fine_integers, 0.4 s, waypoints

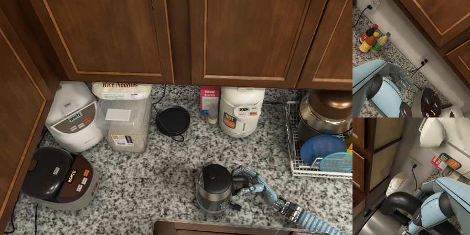R 218 -461 143, 91 39 12, 37 -91 16, 54, tips 16 54 128, 25 124 127, 6 125 127, -11 126 122, -28 128 106. L 536 12 453, 13 -99 -11, -92 -16 35, 108, tips 16 -23 126, 25 -155 127, 7 -155 127, -11 -156 122, -28 -156 103. Camera 333 63 1377, 10 -55 -83, -99 -9 -6
21765,-46064,14291,-18863,-5515,-22110,5430,1610,5363,12794,2475,12406,12700,635,12479,12712,-1124,12595,12234,-2768,12811,10636,53631,1245,45304,15278,-9180,9940,10800,1609,-2284,12634,2491,-15525,12730,653,-15509,12731,-1135,-15583,12245,-2796,-15572,10312

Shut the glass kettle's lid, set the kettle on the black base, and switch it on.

21772,-46071,14301,-18863,-5524,-22104,5192,1351,3553,12776,2508,10342,12454,598,10443,12369,-1322,10503,12036,-2955,10848,10880,53656,1251,45284,15278,-9178,9938,10800,1608,-2284,12634,2492,-15525,12730,655,-15508,12731,-1135,-15583,12245,-2797,-15571,10313
